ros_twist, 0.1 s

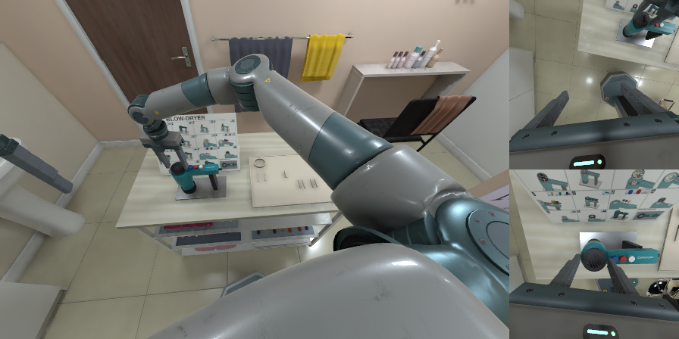R 667 86 1032, 0 0 -100, -48 -88 0, 67. L 463 330 1275, 0 0 -100, 0 -100 0, 128. Base. Head -24 52. Camera 125 -28 1580, 56 -25 -79, -40 -91 0

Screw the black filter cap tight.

right_twist: {linear: {x: -0.002, y: -0.003, z: -0.002}, angular: {x: 0.00, y: 0.00, z: 2.07}}
right_gripper: {position: 0.067}
left_twist: {linear: {x: 0.000, y: 0.000, z: 0.000}, angular: {x: 0.00, y: 0.00, z: 0.00}}
left_gripper: {position: 0.128}
cmd_vel: {linear: {x: 0.000, y: 0.000}, angular: {z: 0.00}}
head: {pan: 0.00, tilt: 0.00}
